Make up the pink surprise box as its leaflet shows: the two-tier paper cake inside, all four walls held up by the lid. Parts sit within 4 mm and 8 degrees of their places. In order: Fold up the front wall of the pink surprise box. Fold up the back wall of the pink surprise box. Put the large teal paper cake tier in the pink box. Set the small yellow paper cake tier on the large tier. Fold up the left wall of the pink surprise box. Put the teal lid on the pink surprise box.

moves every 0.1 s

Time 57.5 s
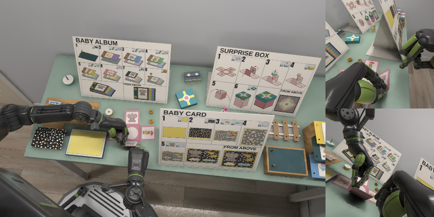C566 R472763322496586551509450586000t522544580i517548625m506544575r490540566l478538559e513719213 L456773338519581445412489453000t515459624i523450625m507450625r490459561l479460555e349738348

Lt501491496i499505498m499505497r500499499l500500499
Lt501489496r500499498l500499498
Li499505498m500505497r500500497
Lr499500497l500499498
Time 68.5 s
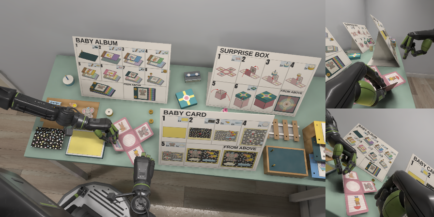C566 R477763314496586551509450586000t522544580i517548625m506544575r490540566l478538559e514712204 L446773340546575452412529462000t515461624i523449625m506448625r490457556l478458550e336714362

hold
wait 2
L500499498
hold
hold
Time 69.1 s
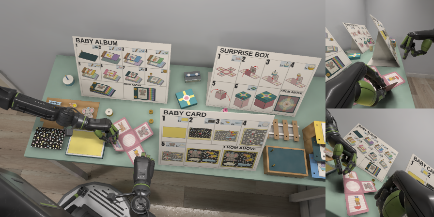C566 R477763314496586551509450586000t522544580i517548625m506544575r490540566l478538559e514712204 L446773339546575452412529462000t515461624i523449625m506448624r490457556l478458550e336714362

hold
Lt501495499i500502500m500503499
L499500499t500499500i500501500m500501500
Lt500502500i500498500m500498500
Lt500504500i500495500m500496500
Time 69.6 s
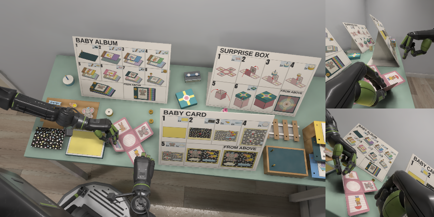C566 R477763314496586551509450586000t522544580i517548625m506544575r490540566l478538559e514712204 L446774339546575452412529462001t515463624i523448625m506447625r490457556l478458550e336714362

Lt500510500i500486500m500487500r500501502l500501501
Lt500511500i500486500m500487500r500500504l501502505
Lt500507500i500490500m500491500r500501504l500502504
Lr500503504l501502506
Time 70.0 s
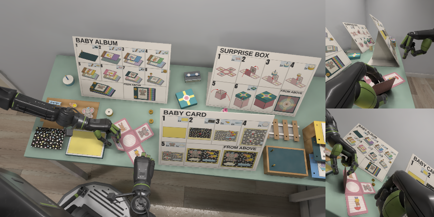C566 R477763314496586551509450586000t522544580i517548625m506544575r490540566l478538559e514712204 L446774339545575452412529462024t515473624i523434625m506434625r490458560l478460554e336714362

Lr500502504
Lr500502504l501500504
L498495499r500500502l500500502
L496489498r500500502
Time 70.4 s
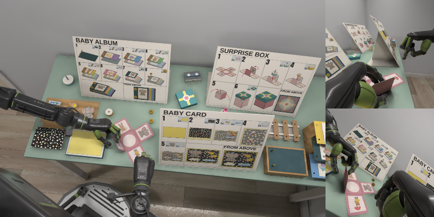C566 R477763314496586551509450586000t522544580i517548625m506544575r490540566l478538559e514712204 L446772339545575452412529462024t515473624i523434625m506434625r490460564l479461559e336714362

L494484497r500500502l500500501
L493481496
L493475496
L494467497501500501500
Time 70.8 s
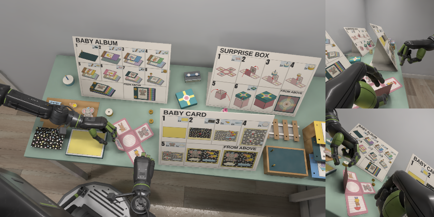C566 R477763314496586551509450586000t522544580i517548625m506544575r490540566l478538559e514712204 L443763338546575452412529462024t515473624i523434625m506434625r490460566l479461560e332708364

L496472498
L498486499
hold
hold
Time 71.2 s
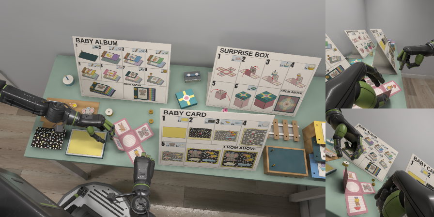C566 R477763314496586551509450586000t522544580i517548625m506544575r490540566l478538559e514712204 L443757337545576453412529462024t515473624i523434625m506434625r490460566l479461560e331702365

hold
Lt504498500i501495501m500499501
Lt528485497i502477501m500486504r500501504l500500501
Lt547467485i503447491m500464504r498491534l499500516
L499499499t547450469i502437478m499433491r494450554l493478540
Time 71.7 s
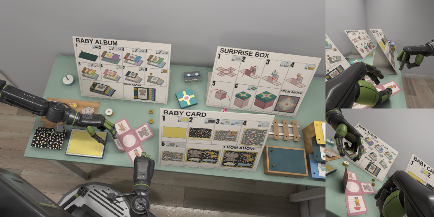C566 R477763314496586551509450586000t522544580i517548625m506544575r490540566l478538559e514712204 L443757337545576453412529462031t542461622i526410626m506419629r490462575l478462563e332702365

Lt521442457i501450474m498433479r492405534l482435537
Lt497453463i500473479r494404498l482419510
Lt486470476m499481486r498440477l484439487
Lt493490491i499500500m500496497
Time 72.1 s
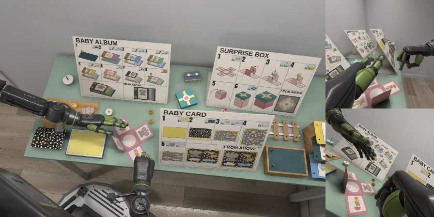C566 R477763314496586551509450586000t522544580i517548625m506544575r490540566l478538559e514712204 L443757337545576453412529462029t562400576i527359599m504353609r482361603l460385593e331702365

Lt498505504i493522519m499522513r500504503l498496496
Lt495521513i490555529m499570515r502549521l502516510
Lt484535513i492581522m501597482r506591502l512559512
Lt471544504i497570508m503578454r507590463l518578482
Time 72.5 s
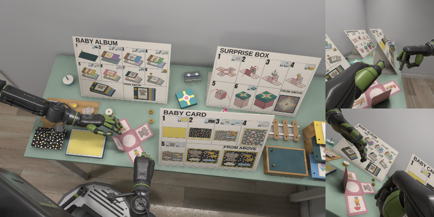C566 R477763314496586551509450586000t522544580i517548625m506544575r490540566l478538559e514712204 L443757337545576453412529462000t552415587i517409627m503420622r485406620l462401600e331702365

Lt471538495i500540498m503536453r505554451l515561464
Lt480525494i501513498l510525464
Li500503499m500501492
Lt494504497i501504499r500500494l502500494
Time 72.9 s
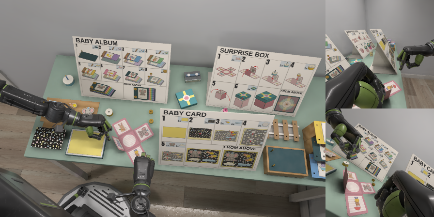C566 R477763314496586551509450586000t522544580i517548625m506544575r490540566l478538559e514712204 L443757337545576453412529462000t525453582i517448626m506456575r490460571l477462564e331702365

L500499500t496502498m500500499r500500495l501500496
L502499502501500500500l500499496
L506499505504499500500t499501499
L510499508508497500500
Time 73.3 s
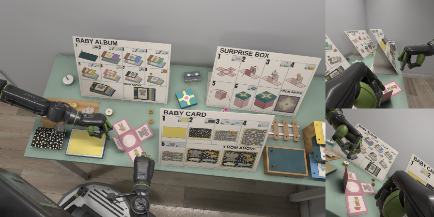C566 R477763314496586551509450586000t522544580i517548625m506544575r490540566l478538559e514712204 L444757339545577455412530463000t521455581i517451625m506456574r490460566l478461560e333702366

L514500511511497501500e509509500
L516500514513497503500e512510500
L517500516514497504500e514511500
L517500516515497506500e516514499
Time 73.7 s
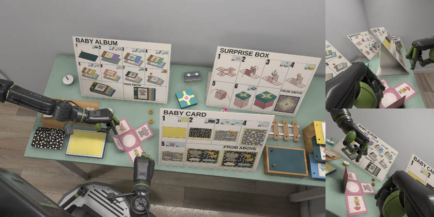C566 R477763314496586551509450586000t522544580i517548625m506544575r490540566l478538559e514712204 L451758346544586472413533465000t521456580i517452625m506456574r490460566l478461559e338706366

L515501514515498509500e518515498
L512501512515501511500e520516497
L508502508513504513500e520517496
L504502502511507515500e521518495
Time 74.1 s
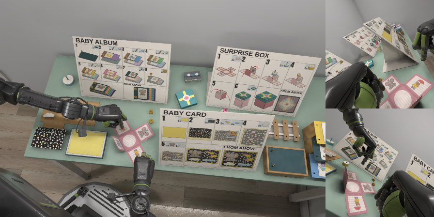C566 R477763314496586551509450586000t522544580i517548625m506544575r490540566l478538559e514712204 L456760352528596491407524472000t521456580i517452625m506456574r490460566l478461559e346713365

L499500496509511516500e521518493
L495499491506515517500e521518492
L492497487503518516500e520517491
L490495483501521514500e519517490
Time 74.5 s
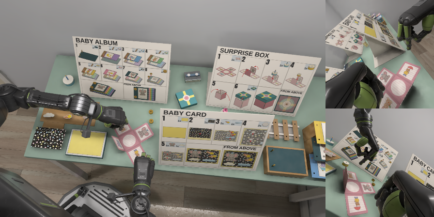C566 R477763314496586551509450586000t522544580i517548625m506544575r490540566l478538559e514712204 L454760348502600496400501494000t521456580i517452625m506456574r490460566l478461559e355720361

L488493481499523511500e518516490
L486492481497524509500e516515490
L486490482496524507500e515513490
L487489485496522504500e513510491
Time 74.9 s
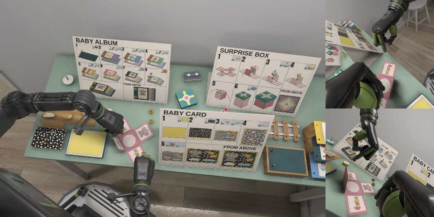C566 R477763314496586551509450586000t522544580i517548625m506544575r490540566l478538559e514712204 L448757340485599494405488529000t521456580i517452625m506456574r490460566l478461559e362727357

L488491488496520502500e510509492
L490492490496516501500e509507494
L493494492497511501500e507504496
L495496496498507501500e504502497
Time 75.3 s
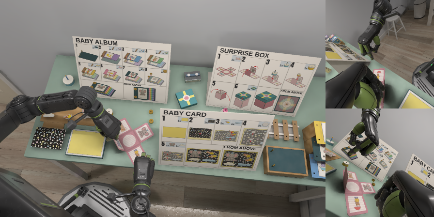C566 R477763314496586551509450586000t522544580i517548625m506544575r490540566l478538559e514712204 L444753335481598492416488552000t521456580i517452625m506456574r490460566l478461559e365730354

hold
hold
hold
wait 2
L498498500
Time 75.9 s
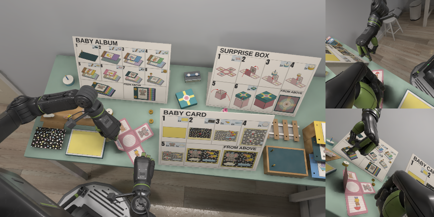C566 R477763314496586551509450586000t522544580i517548625m506544575r490540566l478538559e514712204 L444753335481598492417488555000t521456580i517452625m506456574r490460566l478461559e365730354

hold
hold
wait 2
R498499501 L497499500 B500500499
R497499502 L496499501500499499500 B500500497
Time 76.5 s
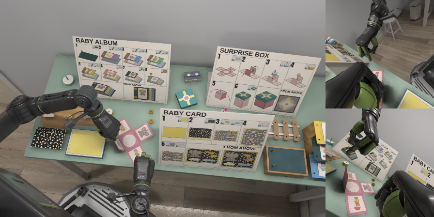C566 R477763314496586551509450586000t522544580i517548625m506544575r490540566l478538559e514712204 L443753335481598492417488555000t521456580i517452625m506456574r490460566l478461559e365730354

R495499503500499500500 L495499502 B501499495
R494499503 L494499502500498500500 B501499493
R495499504500498500500 L493499502 B501499491
R493499505 L491499503500498500500 B501498490
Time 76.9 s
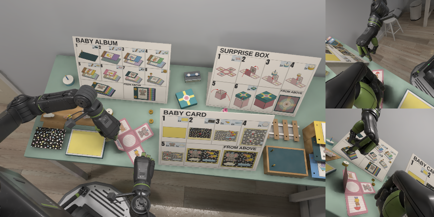C566 R477763314496586551509450586000t522544580i517548625m506544575r490540566l478538559e513713204 L444753335481598492417488554000t521456580i517452625m506456574r490460566l478461559e365731355

R491499506500498500500 L490499503500498500500 B501498489
R491499507500497500500 L489500504500497500500 B501498487
R490499508500497500500 L487499505500497500500 B502498485
R489499509500497500500e503504512 L487499505500497500500 B502498484
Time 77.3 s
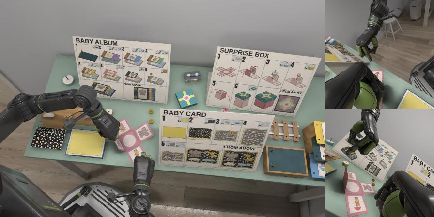C566 R477763314496586551509450586000t522544580i517548625m506544575r490540566l478538559e512716203 L443753335481598492417488554000t521456580i517452625m506456574r490460566l478461559e365731356

R489499509500497500500 L486499506500497500500 B502498483
R489499510500496499500 L485499506500496500500 B502497482
R488499510500496500500 L484499505500496500500 B502497481
R487499510500496500500 L484500505500496500500 B502497480
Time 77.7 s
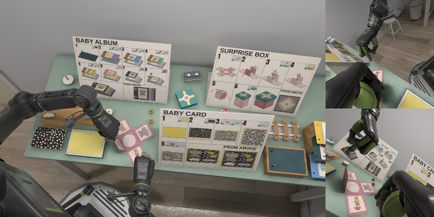C566 R477763314496586551509450586000t522544580i517548625m506544575r490540566l478538559e512718202 L443753335481598492417488554000t521456580i517452625m506456574r490460566l478461559e365731359

R486499511500496500500 L483499506500496500500 B503497479
R486498512500495500500 L482499507500496500500 B503497478
R485499512500495500500 L483500508500495500500 B502497477
R485499513500496500500 L482500507500495500500 B502497476
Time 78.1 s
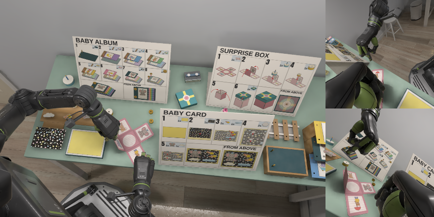C566 R477763314496586551509450586000t522544580i518548625m506544575r490540566l478538559e511721201 L443753335481598492417488554000t521456580i517452625m506456574r490460566l478461559e365731362

R485499512500496500500 L481499506500495500500 B503497477
R485499512500495500500 L481499507500496500500 B503496477
R485499513500495500500 L481499508500496501500 B503496476
R485499513501495500500 L481500507500495501500 B503497475
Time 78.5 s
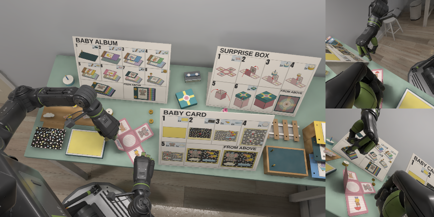C566 R477763314496586551509450586000t522544580i517548625m506544575r490540566l478538559e510724200 L443753335481598492417488554000t521456580i517452625m506456574r490460566l478461559e365729365

R485499512501495500500e504502518 L482499506499495500500 B502497476
R485499512500495500500e505501519 L481499507499495500500 B502496476
R486499512500495500500 L481499507500495500500 B503496477
R486499512500496500500 L483499506500496500500 B503497477
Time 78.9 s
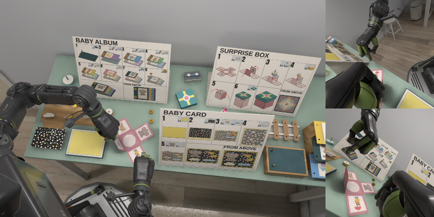C566 R477763314496586551509449586000t522544580i517548625m506544575r490540566l478538559e509726199 L443753335481598492417489554000t521456580i517452625m506456574r490460566l478461559e364727367

R486499512500496500500 L483500506500496500500 B502497477
R487499511500496500500 L483500506500496500500 B502497478
R487498510500496500500 L483499505500496500500 B503497480
R487498510500496500500 L485499506500496500500 B503497480
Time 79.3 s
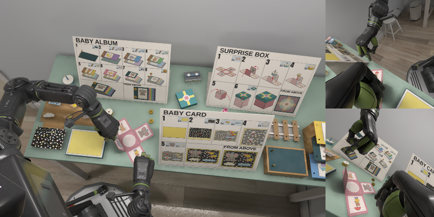C566 R477763314496586551509450586000t522544580i517548625m506544575r490540566l478538559e508727198 L443753335482598492417489554000t521456580i517452625m506456574r490460566l478461559e363722370

R489500509500496500500 L486499505500496501500 B502497481
R490500509500496500500 L486499505500496501500 B502498482
R490498508500496500500 L487499504500496500500 B502498484
R490498507500497500500 L488500504500497500500 B502498485
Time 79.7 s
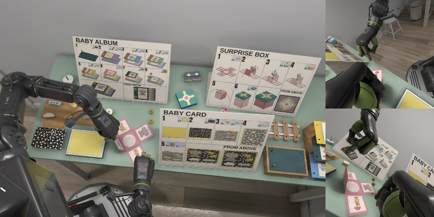C566 R477763314496586550509450586000t522544580i517548625m506544575r490540566l478538559e507727198 L443753335481598492417488554000t521456580i517452625m506456574r490460566l478461559e363716373

R491499506500498500500 L489499503500498500500 B501498486
R493499506501498500500 L490499502500498500500 B501498487
R494499505501498500500 L492499502500498500500 B501498489
R494499504500498500500 L493499502500498500500 B501499491
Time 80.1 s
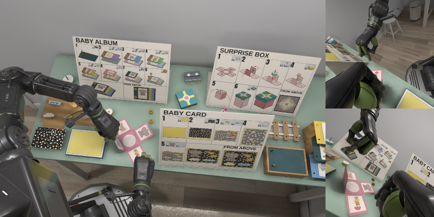C566 R477763314496586551509450586000t522544580i517548625m506544575r490540566l478538559e506728197 L443753335481598492417488555000t521456580i517452625m506456574r490460566l478461559e362711374

R495499503500498500500 L494499502500498500500 B501499492
R496499502 L495499501 B501499494
R497499501500499500500e502497504 L496499500500499500500 B501499496
R498499500e502497503 B500500498
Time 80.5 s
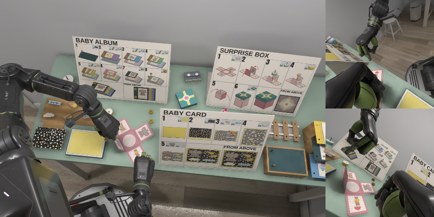C566 R477763314496586551509450586000t522544580i517548625m506544575r490540566l478538559e506728197 L444753335481598492417489554000t521456580i517452625m506456574r490460566l478461559e362707375

Re501498502 L499499499
hold
hold
hold
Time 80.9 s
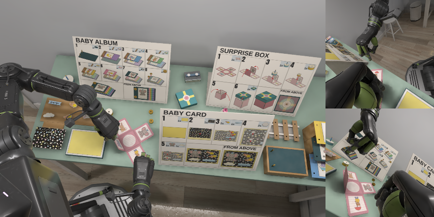C566 R477763314496586551509450586000t522544580i517548625m506544575r490540566l478538559e506727198 L443753335481598492417489554000t521456580i517452625m506456574r490460566l478461559e362706375

R499501500
R495508506500501500500
R490516513500502500500
R486526520500502500500
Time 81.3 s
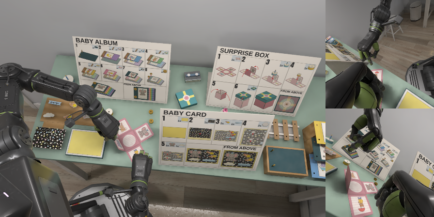C566 R474768318497586551511450586000t522544580i517548625m506544575r490540566l478538559e504732201 L443753335481598492417489554000t521456580i517452625m506456574r490460566l478461559e362706375

R484532523501503500500
R488531516
R494527507
R498519501500501499500
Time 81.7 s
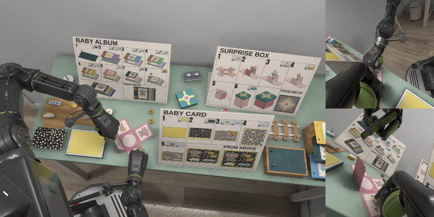C566 R470782325498586551513450585000t522544580i517548625m506544575r490540566l478538559e494743207 L443753335481598492417489554000t521456580i517452625m506456574r490460566l478461559e362706375

R499511499
R500506499
R500504499e500500501
hold
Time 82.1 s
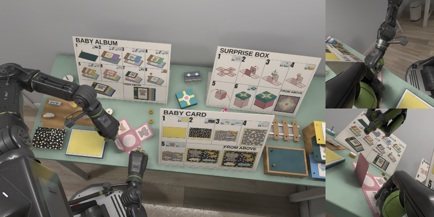C566 R470784325499586551513449585000t522544580i517548625m506544575r490540566l478538559e492744207 L443753335481598492417489554000t521456580i517452625m506456574r490460566l478461559e362706375

R500503499
hold
hold
R500504498i499499500 L501506498500506500500
L502513498500511500500
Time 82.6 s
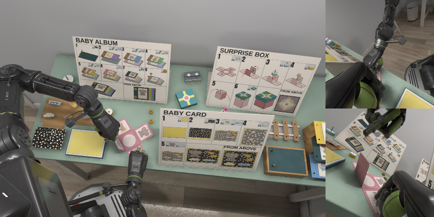C566 R470784325499586552513449585000t522544580i517549625m506544575r490540566l478538559e492744207 L443755335481598493420489559000t521456580i517452625m506456574r490460566l478461559e363708375

L504515498500513500500
L504515498501514500500
Ri500498499 L503516498501514499500
Ri500497499 L502516498500512499500
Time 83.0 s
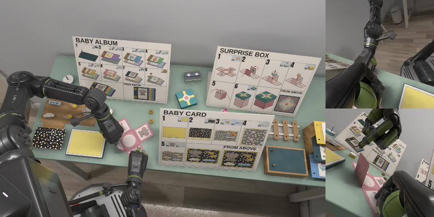C566 R470784325499586552513449585000t522544580i517549625m506544575r490540566l478538559e492744207 L445763335480598497434489574000t521456580i517452625m506456574r490460566l478461559e368716373

L504519500500507500500
L508520503
L516510508500498500500
L524499513501495500500
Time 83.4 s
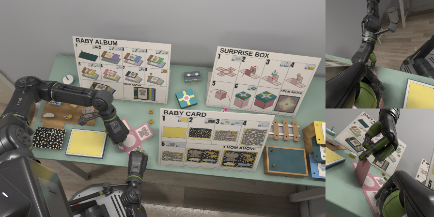C566 R470784325499586552513449585000t522544580i517548625m506544575r490540566l478538559e492744207 L450769338480598497435489575000t521456580i517452625m506456574r490460566l478461559e372722372

L525497514501493500500
L522500512500492500500
L518505509500491500500
L515510507501492500500
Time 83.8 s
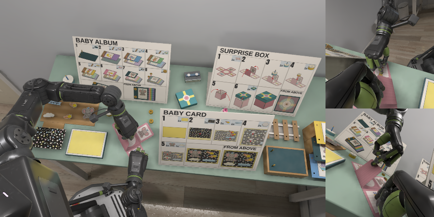C566 R470784325499586552513449585000t522544580i517548625m506544575r490540566l478538559e492744207 L459770343480598495427488567000t521456580i517452625m506456574r490460566l478461559e379725371

L511513506501495500500
L508514504
Ri500497499 L505515502500500499500
L503514500
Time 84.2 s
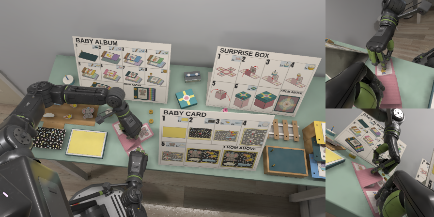C566 R470784325499586552513449585000t522544580i517548625m506544575r490540566l478538559e492744207 L462777345480598494425488565000t521456580i517452625m506456574r490460566l478461559e381728369

L501512499
L500510499
L500509499
L500507499
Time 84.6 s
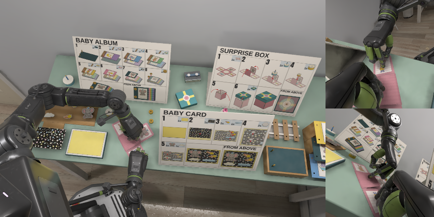C566 R470784325499586552513449585000t522544580i517548625m506544575r490540566l478538559e492744207 L463781345480598494425489565000t521456580i518453624m506456574r490460566l478461559e382730368

hold
hold
Li499498501
Ri500496499 Li499497501
hold
hold
Li499496501
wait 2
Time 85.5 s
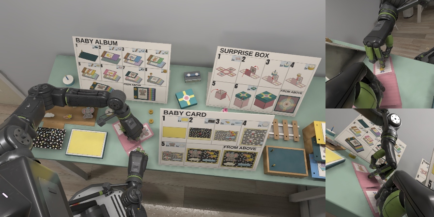C566 R470784325499586552513449585000t522544580i517548625m506544575r490540566l478538559e492744207 L463782345481598495425489565000t521456580i518454624m506456574r490460566l478461559e382731368

hold
Li499495502
Ri501495498
Li499494502
hold
Ri500496499
hold
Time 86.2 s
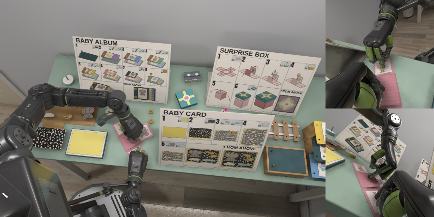C566 R470784325499586552513449585000t522544580i517549625m506544575r490540566l478538559e492744207 L463781345481598495425489565000t521456580i517453624m506456574r490460566l478461559e382730368

Li499494502
Ri501494498
Li498494502
hold
Li498493502
hold
L499501500
L499493500
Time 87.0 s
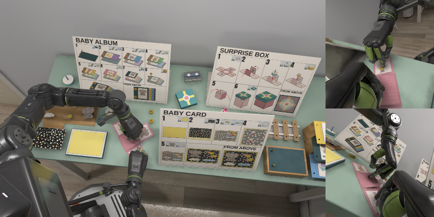C566 R470784325499586552513449585000t522544580i517547624m506544575r490540566l478538559e492744207 L462781345480598495425488565000t521456580i517451625m506456574r490460566l478461559e382730368

L500481500
L500468500i500501500
L499461500i501504499
Ri500496499 L499459499i501505499
